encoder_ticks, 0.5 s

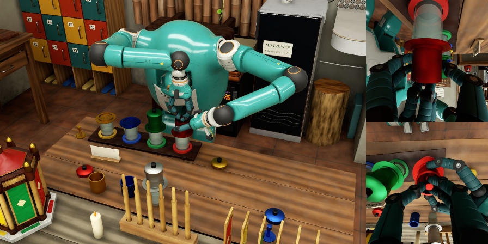R joints 129 26 -76 100 102 -88 14, 370 105 924, 1 0 -100, 4 100 0, 2, tips 0 -9 144, 12 9 146, -12 10 146. L joints 87 84 -71 116 -34 58 3, 371 112 886, -35 -77 -54, 91 -43 1, 48, tips 0 33 145, 12 -33 146, -12 -32 147. Torso joints 384. Base. Camera 1580 525 1723, -80 -27 -54, -31 95 -2
3510,2344,1180,3183,3211,1049,2206,2,0,-9,144,12,9,146,-12,10,146,3039,2999,1244,3367,1666,2706,2078,48,0,33,145,12,-33,146,-12,-32,147,384,0,0,2048

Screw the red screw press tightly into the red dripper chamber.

3561,2350,1125,3185,3254,1105,2897,0,0,16,129,12,-13,135,-12,-11,136,3039,3001,1245,3370,1666,2704,2076,34,0,3,134,12,-8,139,-12,-7,140,383,0,0,2048
